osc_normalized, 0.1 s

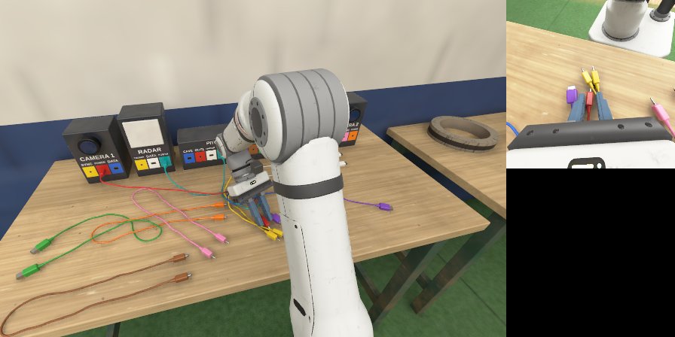R 427 16 19, -57 -28 -77, -45 89 1, 21. Base. Head -12 38. Camera 7 133 530, 78 -16 -61, -20 -98 0

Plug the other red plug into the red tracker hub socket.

[-0.002, -0.001, -0.001, 0.000, 0.000, 0.000, 0.98, 0.000, 0.000, 0.000, 0.000, 0.000]
